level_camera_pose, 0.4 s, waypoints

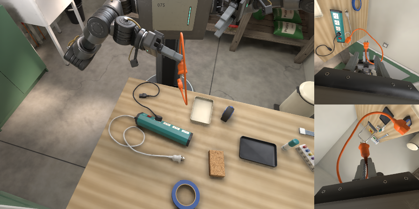R 69 464 475, 89 22 -40, 4 83 55, 8. L 199 399 536, -61 52 -60, -27 -85 -45, 46. Base. Camera 1667, -1 85 53, 100 1 0
R517616369589522460504583555008 L550600384439552440473415455046 B500500500

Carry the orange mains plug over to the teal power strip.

R517613369585524454515574565000 L534604376442559444483424437046 B501500500
